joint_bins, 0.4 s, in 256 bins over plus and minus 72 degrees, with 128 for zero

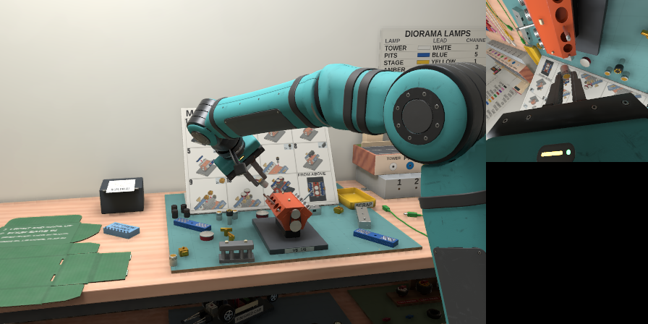R joints -46 13 90 -46 75 28, 691 427 145, 56 -41 -72, -29 72 -63, 16. Camera -433 289 473, 96 15 -24, 15 -99 -1

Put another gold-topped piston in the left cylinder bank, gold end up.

128 127 134 126 126 132 20
